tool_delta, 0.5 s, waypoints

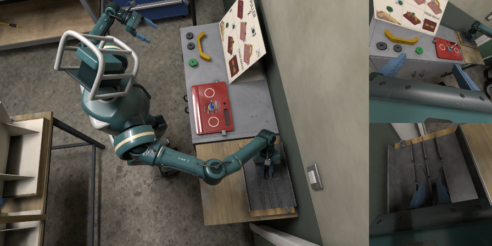R 259 1227 141, 7 73 -68, -100 0 -10, 28. L -282 1019 831, 80 52 -30, -17 -28 -95, 110. Base. Camera 1269, -10 94 32, 99 11 0

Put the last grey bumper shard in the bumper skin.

R527510466505500494500 B500500500
